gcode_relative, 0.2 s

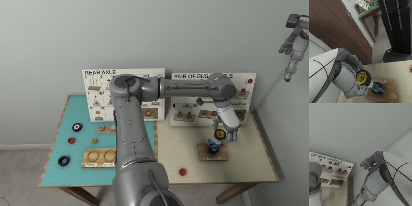R 606 46 553, 0 0 -100, 100 0 0, 104, tips 9 -10 133, 25 112 135, 7 113 135, -11 113 131. L 529 117 196, -1 0 -100, 56 83 0, 42, tips 14 -21 134, 26 -79 135, 7 -79 135, -11 -47 60. Base. Camera 80 224 908, 55 25 -80, 40 -92 -1

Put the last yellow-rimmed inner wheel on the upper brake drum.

T1 G91 G1 X0.0 Y-0.4 Z0.0
T2 G91 G1 X2.1 Y-6.9 Z-1.5 A0.0 B0.0 C0.0 S27.2
